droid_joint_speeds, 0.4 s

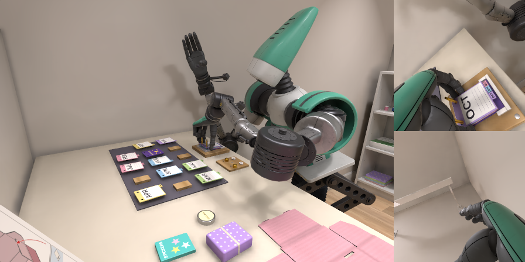R joints 46 13 0 137 88 -17 2, 451 -113 394, 27 88 39, 20 -45 87, 96, tips 15 -12 123, 21 106 124, 4 106 125, -13 107 122, -28 104 102. L joints 109 42 -78 129 81 -63 20, 425 -34 30, 5 -1 -100, -35 94 -3, 56, tips 16 -10 125, 24 -81 126, 6 -81 125, -10 -41 61, -21 -41 55. Torso joints 83. Base. Camera 578 820 362, -13 -94 -31, -99 14 -1

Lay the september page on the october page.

[0.00, 0.00, 0.00, 0.00, 0.00, 0.00, 0.00, 0.00, 0.000, 0.000, 0.000, 0.000, 0.000, 0.000, 0.000, 0.000, 0.000, 0.000, 0.000, 0.000, 0.000, 0.000, 0.000, 0.00, 0.00, 0.00, 0.00, 0.00, 0.00, 0.00, 0.27, 0.000, 0.012, 0.000, 0.000, -0.021, 0.000, 0.000, -0.020, 0.000, 0.000, 0.003, 0.008, -0.001, 0.002, 0.008, 0.000, 0.000, 0.000, 0.000]
